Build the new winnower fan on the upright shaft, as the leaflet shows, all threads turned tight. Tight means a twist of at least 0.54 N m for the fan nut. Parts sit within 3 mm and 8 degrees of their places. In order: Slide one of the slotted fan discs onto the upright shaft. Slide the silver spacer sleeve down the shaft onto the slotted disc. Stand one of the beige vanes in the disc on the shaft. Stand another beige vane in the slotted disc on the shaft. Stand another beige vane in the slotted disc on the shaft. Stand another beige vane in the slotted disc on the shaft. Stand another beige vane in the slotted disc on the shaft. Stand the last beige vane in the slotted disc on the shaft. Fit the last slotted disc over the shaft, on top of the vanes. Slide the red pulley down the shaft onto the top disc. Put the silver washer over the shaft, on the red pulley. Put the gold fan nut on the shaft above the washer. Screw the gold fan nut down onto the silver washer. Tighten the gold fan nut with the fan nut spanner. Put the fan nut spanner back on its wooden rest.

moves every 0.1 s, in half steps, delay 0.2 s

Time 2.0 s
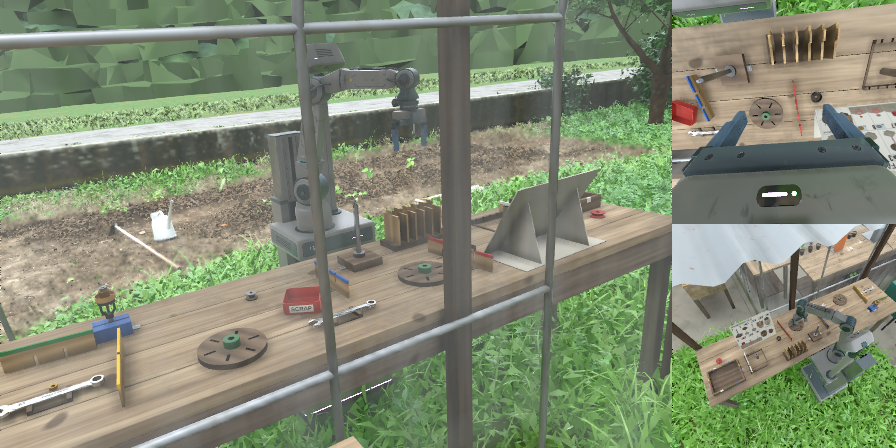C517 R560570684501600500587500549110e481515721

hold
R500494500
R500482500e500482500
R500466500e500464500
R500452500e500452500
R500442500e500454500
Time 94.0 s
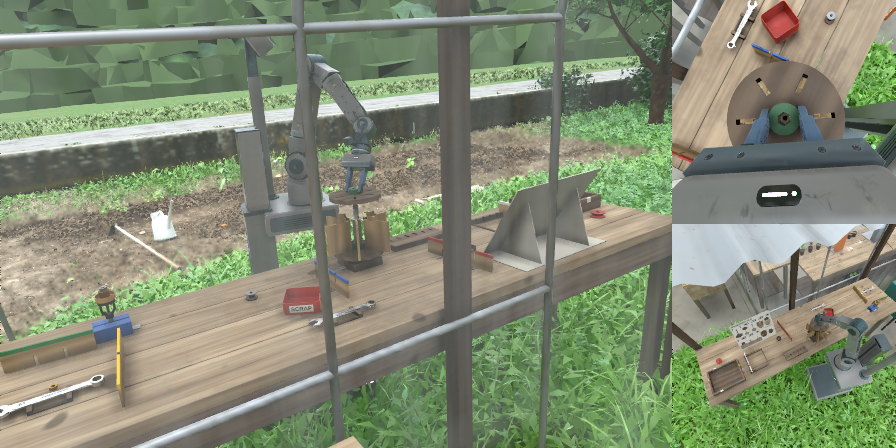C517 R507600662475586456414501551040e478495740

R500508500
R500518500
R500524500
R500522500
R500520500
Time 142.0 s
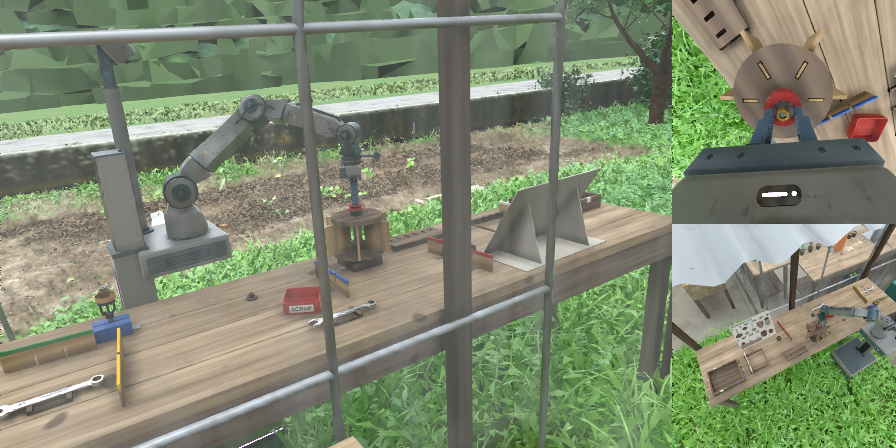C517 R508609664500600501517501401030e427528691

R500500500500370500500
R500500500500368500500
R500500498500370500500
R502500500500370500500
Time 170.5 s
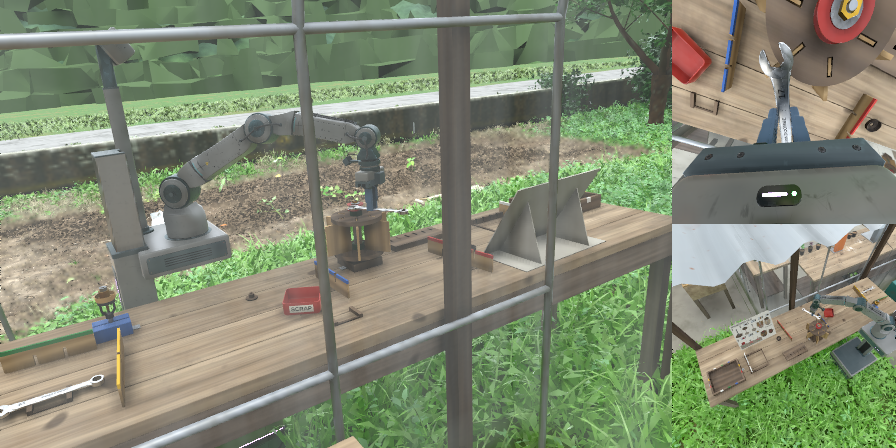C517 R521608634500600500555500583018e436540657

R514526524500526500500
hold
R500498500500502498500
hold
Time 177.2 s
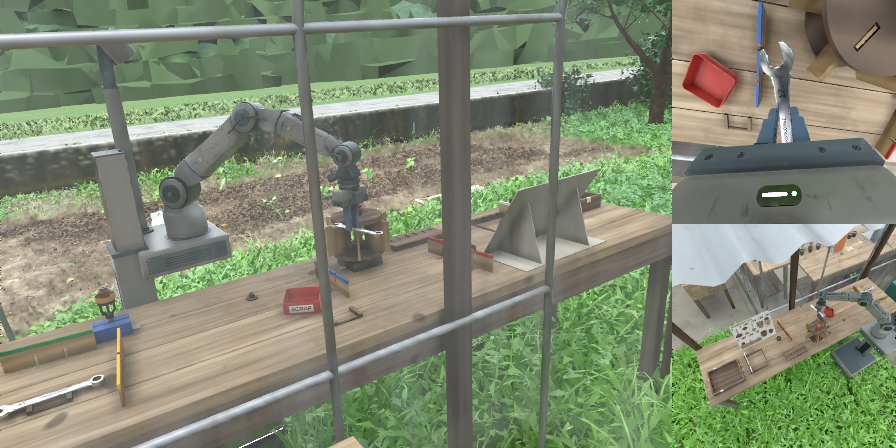C517 R503620614500600500569500572018e429530651

R464562379500424500500
R464564381500424500500
R464562381500424500500
R464564383500426500500
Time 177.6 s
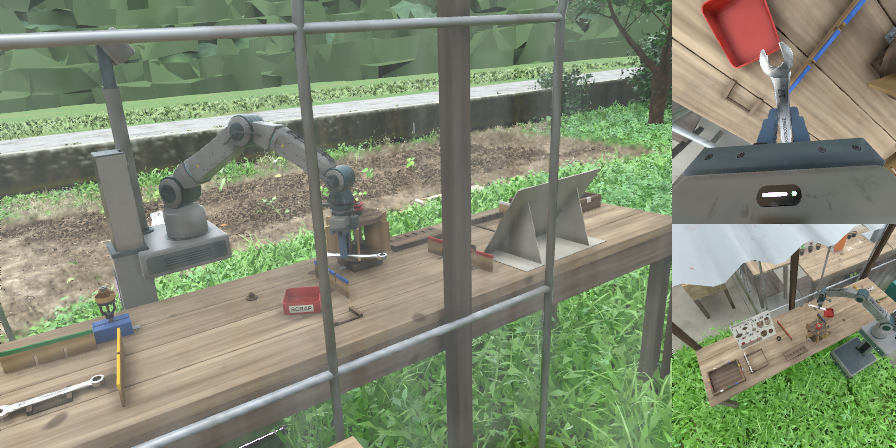C517 R496633589499600500524500597018e428538634

R468572391500424498500
R474584410500426498500
R483590444500444500500
R494586480500466500500
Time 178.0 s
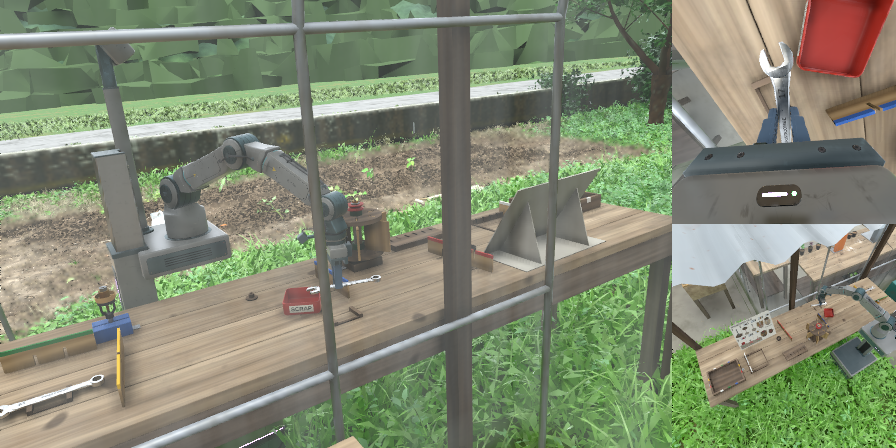C517 R489647567500600500473500596018e425552617

R500566500
R500540502
R500516500
R500506502500500500500
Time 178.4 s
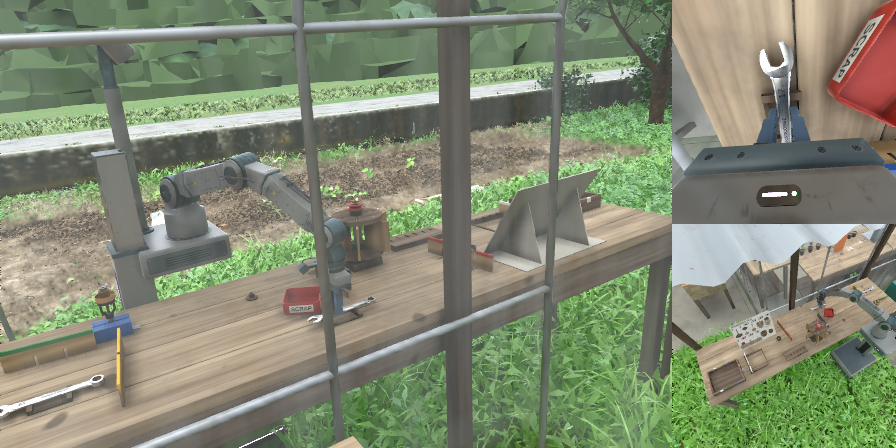C517 R488661562500600500453500588018e425565610

hold
hold
hold
R500500500500500500516
hold
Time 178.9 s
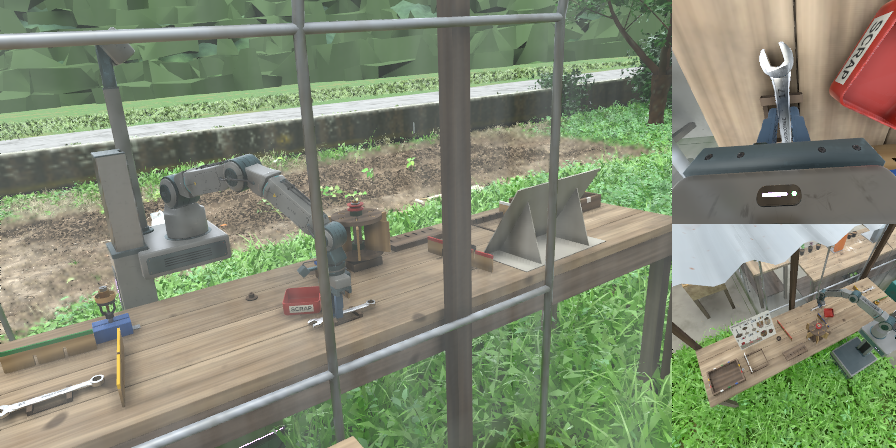C517 R488664562500600500453500588018e425566610

hold
hold
R500486502
R498462502
R490434508
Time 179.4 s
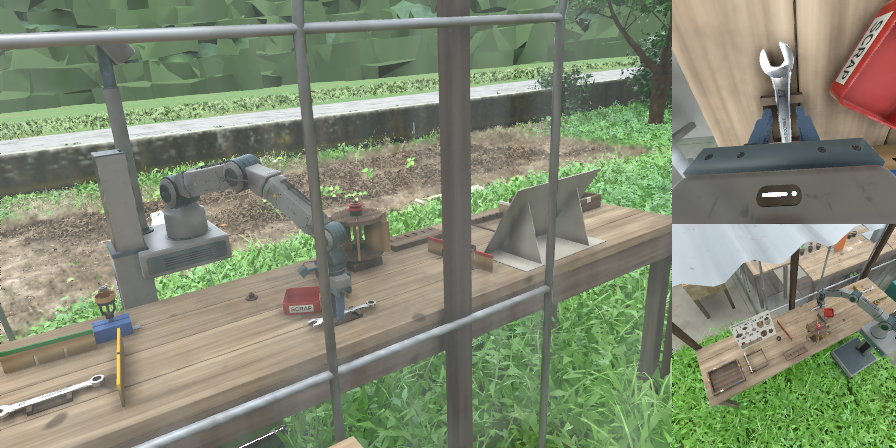C517 R488664562500600500453500588034e426567610

R474412518
R462398527
R453394533
R455406533e452402523
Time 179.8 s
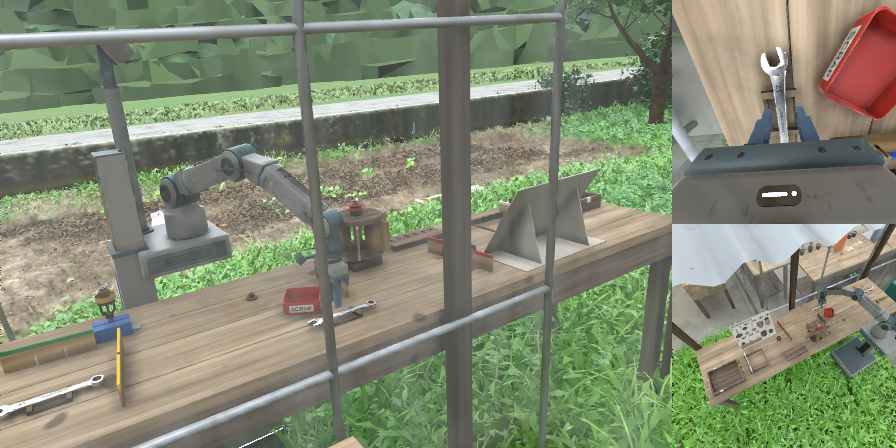C517 R486653563500600500453500588034e423556612

R462424527e458426517
R474452516e472454514
R488478508
hold
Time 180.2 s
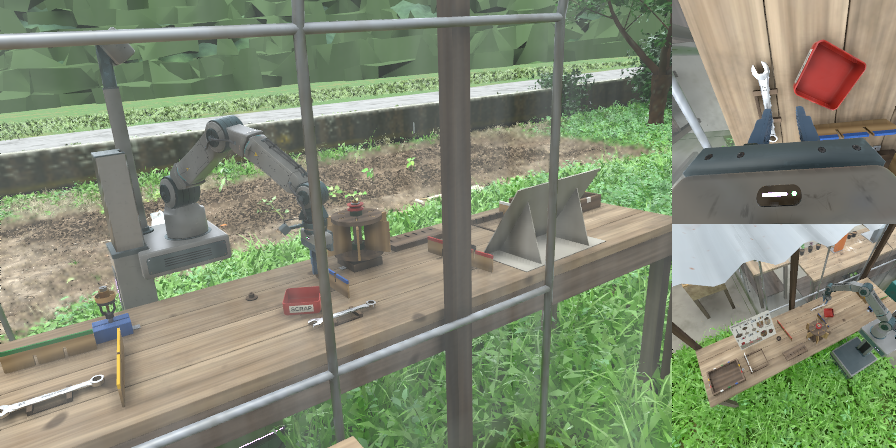C517 R478635569500600499453501588034e414536617

hold
hold
hold
hold
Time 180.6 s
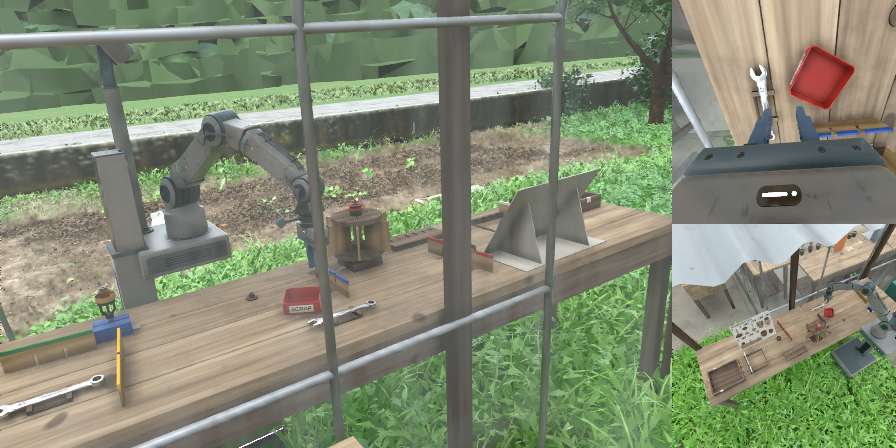C517 R475631571500600500453500588034e413533618

hold
hold
hold
hold
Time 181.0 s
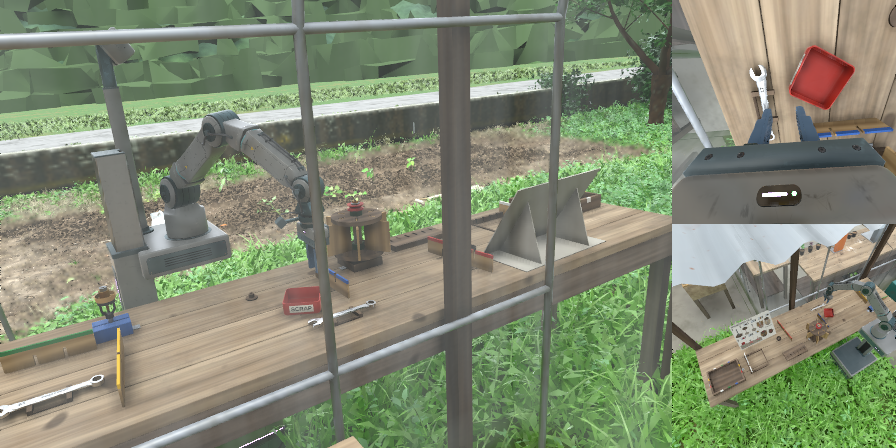C517 R475631571500600500453500588034e413533618

hold
hold
hold
hold
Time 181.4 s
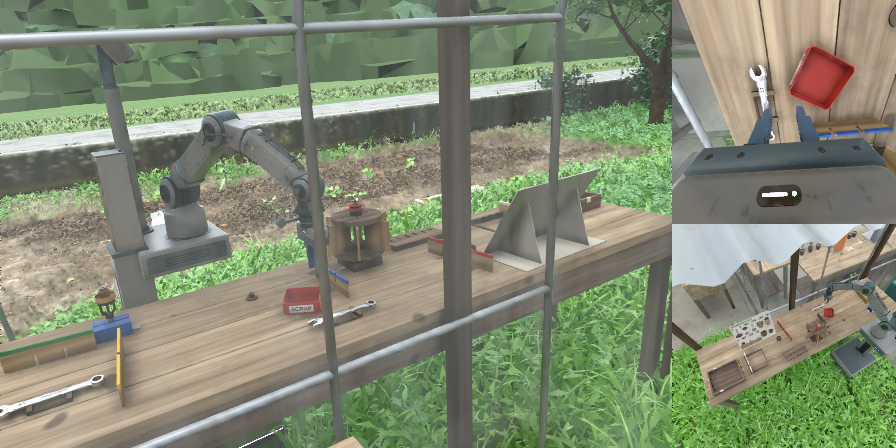C517 R475631571500600500453500588034e413534618

done
